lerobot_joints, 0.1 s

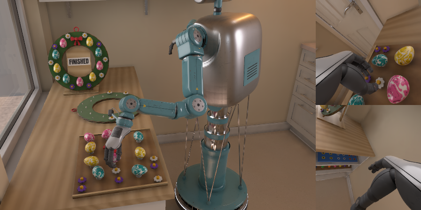R joints 29 17 -14 133 13 -115 24, 442 -203 202, 0 0 -100, 100 0 0, 96, tips 15 -12 123, 21 106 124, 4 106 125. L joints -24 22 71 100 7 -82 51, 51 726 62, -1 3 -100, 32 -95 -4, 30, tips 16 -24 124, 24 -70 125, 6 -69 125. Torso joints 333. Base. Camera -621 1267 719, 58 -69 -44, -77 -64 -1
{"right_j1.pos": 29.5, "right_j2.pos": 16.5, "right_j3.pos": -14.5, "right_j4.pos": 133.5, "right_j5.pos": 13.3, "right_j6.pos": -115.1, "right_j7.pos": 24.0, "right_grip.pos": 100, "right_thumb_x.pos": 15.0, "right_thumb_y.pos": -12.0, "right_thumb_z.pos": 123.1, "right_index_x.pos": 21.2, "right_index_y.pos": 105.6, "right_index_z.pos": 124.2, "right_middle_x.pos": 4.0, "right_middle_y.pos": 106.3, "right_middle_z.pos": 125.3, "left_j1.pos": -24.1, "left_j2.pos": 22.5, "left_j3.pos": 70.6, "left_j4.pos": 100.5, "left_j5.pos": 6.9, "left_j6.pos": -82.2, "left_j7.pos": 50.5, "left_grip.pos": 32, "left_thumb_x.pos": 15.5, "left_thumb_y.pos": -24.2, "left_thumb_z.pos": 124.2, "left_index_x.pos": 24.1, "left_index_y.pos": -69.6, "left_index_z.pos": 125.1, "left_middle_x.pos": 5.9, "left_middle_y.pos": -69.4, "left_middle_z.pos": 125.3, "t1.pos": 333.0, "forward.pos": 0.0, "left.pos": 0.0, "turn_left.pos": 0.0}

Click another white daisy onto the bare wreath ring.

{"right_j1.pos": 29.4, "right_j2.pos": 16.5, "right_j3.pos": -14.5, "right_j4.pos": 133.4, "right_j5.pos": 13.3, "right_j6.pos": -115.1, "right_j7.pos": 24.0, "right_grip.pos": 100, "right_thumb_x.pos": 15.0, "right_thumb_y.pos": -12.0, "right_thumb_z.pos": 123.1, "right_index_x.pos": 21.2, "right_index_y.pos": 105.6, "right_index_z.pos": 124.3, "right_middle_x.pos": 4.0, "right_middle_y.pos": 106.3, "right_middle_z.pos": 125.3, "left_j1.pos": -23.1, "left_j2.pos": 20.0, "left_j3.pos": 68.0, "left_j4.pos": 99.0, "left_j5.pos": 2.5, "left_j6.pos": -76.9, "left_j7.pos": 52.7, "left_grip.pos": 24, "left_thumb_x.pos": 15.5, "left_thumb_y.pos": -26.8, "left_thumb_z.pos": 124.2, "left_index_x.pos": 24.1, "left_index_y.pos": -65.6, "left_index_z.pos": 125.1, "left_middle_x.pos": 5.9, "left_middle_y.pos": -64.5, "left_middle_z.pos": 125.3, "t1.pos": 333.0, "forward.pos": 0.0, "left.pos": 0.0, "turn_left.pos": 0.0}
